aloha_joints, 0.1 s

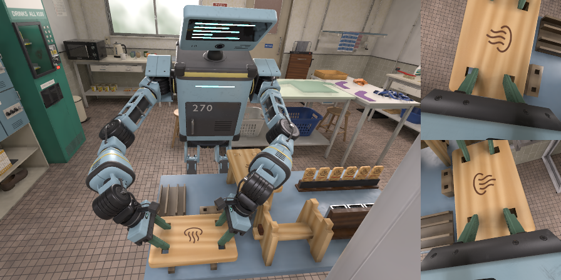R joints 80 28 -58 52 -83 78 -78, 614 -191 83, -1 61 -79, 100 1 0, 54. L joints 87 3 -70 45 -97 72 -55, 613 -17 84, 1 -44 -90, -100 -1 0, 55. Torso joints 470. Base. Camera 1018 -111 676, -85 10 -51, 9 100 4
[1.517, 0.060, -1.214, 0.790, -1.699, 1.255, -0.960, 0.50, 1.392, 0.488, -1.019, 0.902, -1.447, 1.357, -1.367, 0.50, 0.470, 0.000, 0.000, 0.000]

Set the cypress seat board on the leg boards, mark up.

[1.559, 0.128, -1.200, 0.921, -1.680, 1.319, -0.883, 0.41, 1.430, 0.524, -1.015, 1.018, -1.441, 1.391, -1.256, 0.40, 0.470, 0.000, 0.000, 0.000]
